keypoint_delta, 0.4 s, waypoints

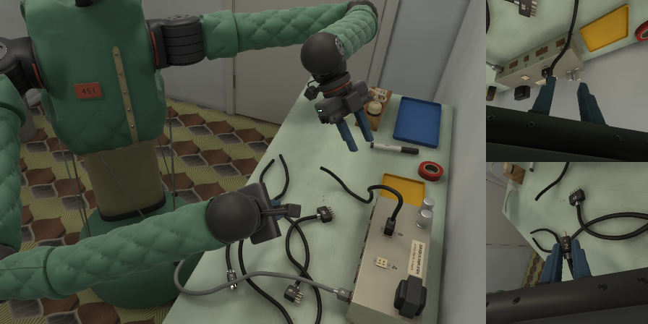R 76 663 590, 44 63 64, 30 57 -77, 15. L 261 560 700, 46 81 -38, 83 -24 49, 34. Camera 771, 0 66 75, 100 -1 0

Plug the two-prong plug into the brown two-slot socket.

R511508484533461502513454534 L472529501505454434501476467
